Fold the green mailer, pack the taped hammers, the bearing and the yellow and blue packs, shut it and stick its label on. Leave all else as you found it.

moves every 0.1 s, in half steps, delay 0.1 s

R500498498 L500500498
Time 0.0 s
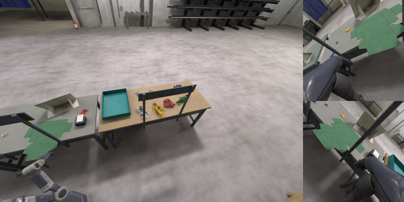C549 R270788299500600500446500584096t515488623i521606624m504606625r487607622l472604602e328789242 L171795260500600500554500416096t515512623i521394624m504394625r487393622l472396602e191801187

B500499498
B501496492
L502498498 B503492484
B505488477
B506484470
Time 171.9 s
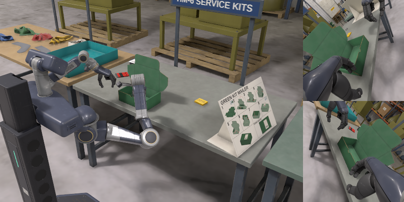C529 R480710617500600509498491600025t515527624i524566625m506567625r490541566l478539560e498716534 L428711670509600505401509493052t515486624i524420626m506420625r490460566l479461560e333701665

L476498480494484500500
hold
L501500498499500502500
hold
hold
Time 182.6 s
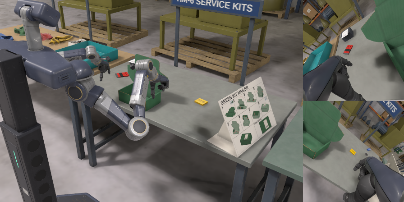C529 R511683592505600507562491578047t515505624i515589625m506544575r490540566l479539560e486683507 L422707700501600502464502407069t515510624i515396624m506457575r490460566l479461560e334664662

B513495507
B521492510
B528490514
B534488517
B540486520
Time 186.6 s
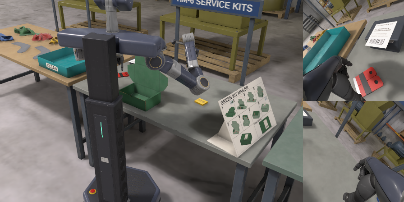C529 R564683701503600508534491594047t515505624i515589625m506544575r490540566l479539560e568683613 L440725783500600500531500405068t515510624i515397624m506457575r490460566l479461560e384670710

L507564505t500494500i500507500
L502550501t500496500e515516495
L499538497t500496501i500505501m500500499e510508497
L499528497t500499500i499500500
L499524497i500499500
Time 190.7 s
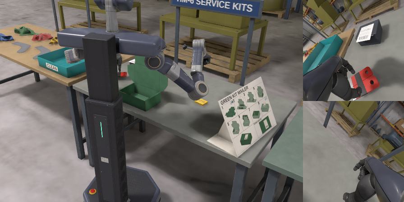C529 R586692693503600506547494588047t515505624i515589625m506544575r490540566l479539560e565687603 L440720766500600505501505400019t515478624i516434623m506455562r490457556l478458551e368672702

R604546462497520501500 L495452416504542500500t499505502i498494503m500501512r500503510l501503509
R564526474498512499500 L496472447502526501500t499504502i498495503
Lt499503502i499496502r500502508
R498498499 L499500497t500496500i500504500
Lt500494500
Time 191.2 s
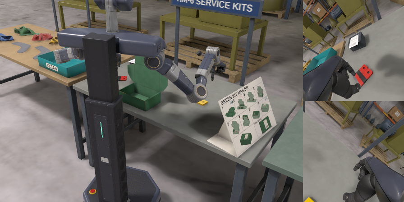C529 R606701685502600503559496581047t515505624i515589625m506544575r490540566l479539560e563688600 L439710749502600509474509404013t515473624i515435625m507457574r490460565l479461559e356669694

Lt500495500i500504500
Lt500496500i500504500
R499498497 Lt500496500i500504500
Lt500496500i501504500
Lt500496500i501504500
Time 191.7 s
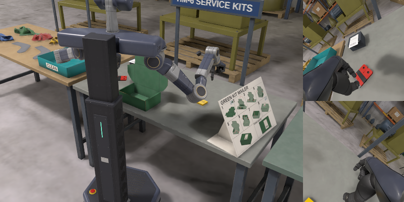C529 R606701685502600503559496581047t515505624i515589625m506544575r490540566l479539560e563688600 L439711749502600508474508404003t515466624i516441625m507456574r490460566l479461560e356669694

Lt500496500i501504500
Lt500496500i500504500
R511504494500502500500 L498506510500496500500t500507500i499492500
R547518480499510502500 L500532543496480500500t500517500i499483500
R580534467499516502500 L502554574491468501500t500524500i499475500
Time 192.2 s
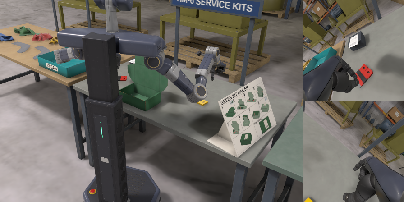C529 R607701685502600503559496580047t515505624i515589625m506544575r490540566l479539560e563688600 L439711750502600508475508403000t515462624i516445625m507456574r490460566l479461560e357669694

R594542464497518501500 L502562585489464500500t500527500i499474500e564512545
R594542464497520501500 L501552572491468501500t500527500i500474500
R592542464498520499500e513484505 L500526539t500523500i500476499
R586548463498518499500 L497506507500496500500t500517499
R574560467500518500500
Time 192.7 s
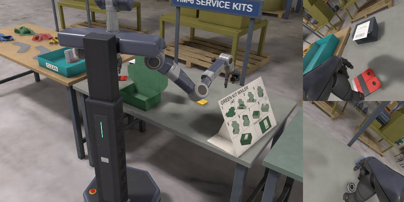C529 R632713676500600501572499569047t515505624i515589625m506544575r490540566l479539560e565686600 L440725768500600499501499400057t515502625i515403626m507456574r490460566l479461560e370672703

R556562477500518500500
R529538488
R508510497
R498498499
hold
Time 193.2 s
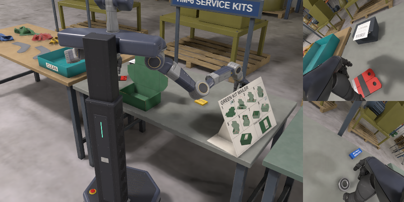C529 R644725671499600500579500561047t515505624i515589625m506544575r490540566l479539560e566685603 L440724768500600500501500400069t515510624i515397625m507456574r490460566l479461560e370672703

hold
hold
R497498501 L497500501
R496496500
hold
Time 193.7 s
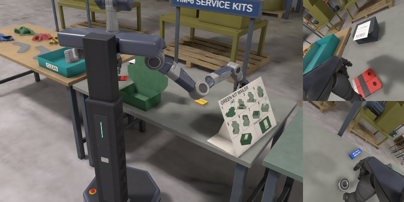C529 R644724671500600500579500561047t515505624i515589625m506544575r490540566l479539560e566685603 L439724768500600500501500400069t515510624i515397625m507456574r490460566l479461560e370672703

hold
hold
R504526495t500505500i500495500
R509552493
R507560494t500505500i500495500
R501552496t500501500i500498500
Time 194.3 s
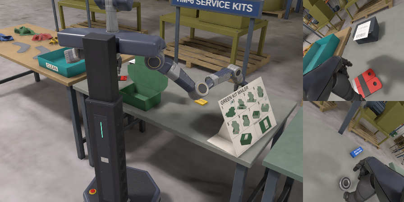C529 R645728670500600500579500561043t515507624i515586625m506544575r490540566l479539560e565687604 L439724768500600500501500400069t515510624i515397625m507456574r490460566l479461560e370672703

R498538499t500510500i501490500m500500498r500500499l500500499
R498524499498500499500t500502500i500499500m500500499r500499500l500499500
Rt500508499i500492499r500500499l500500499e504496501
Rt500497500i500504500m500500501r500500501l500500501
R499498497i500503500
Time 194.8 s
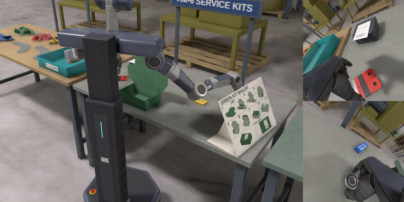C529 R646740670500600499579501561032t515514624i515579625m506544573r490540566l479539559e564688606 L439724768500600500501500400069t515510624i515397625m507456574r490460566l479461560e370672703

hold
hold
Rr500500499
Rt500506500i500495500
hold
Ri500495500
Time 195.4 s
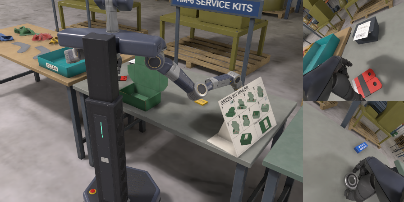C529 R646740670500600499579501561032t515515624i515579625m506544574r490540566l478539560e564688605 L439724768500600500501500400069t515510624i515397625m506456574r490460566l479461560e370672703

Rt500504500i500495500
Rt500499500
Rt500503500l501500499
Rt501510499i501491499m500500498r500500498l501500498
Rt501517497i501486497m500500497r500500497l501500497
Rt501517497i502485497m500500497r500500497
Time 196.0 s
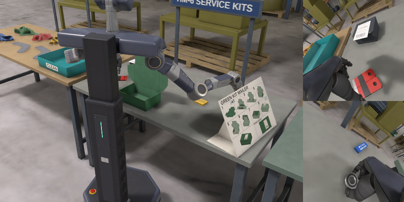C529 R646740670500600499579501561027t515517625i515575625m506544574r490540565l479539559e564688605 L439724768500600500501500400069t515510624i515397625m507456574r490460566l479461560e370672703

Rt501519496i502482496m500500497r500500497l501500497
R498490499m500500497r500500497
R498478499m500500497r500500497l500500498
R498458499m500500497r500500497l500500498
R496442499
